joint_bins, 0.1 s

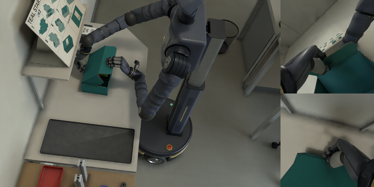R joints 52 9 -63 64 47 -70 67, 584 28 71, -36 39 -84, 88 -16 -45, 0, tips 14 47 117, 24 47 125, 4 48 124, -12 56 121, -27 53 109. L joints 18 20 -84 93 -108 -90 107, 426 16 205, 100 1 1, 1 0 -100, 3, tips 15 -33 124, 21 -51 125, 4 -51 125, -13 -51 122, -27 -53 109. Torso joints 774. Base. Camera 261 1092 1531, -3 -55 -83, -99 -10 10

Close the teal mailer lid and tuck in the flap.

128 128 128 128 128 128 128 0 128 128 128 128 128 128 128 128 128 128 128 128 128 128 128 128 127 128 123 128 127 131 0 128 127 128 129 128 129 128 128 128 128 128 128 128 128 128 128 128 128 128
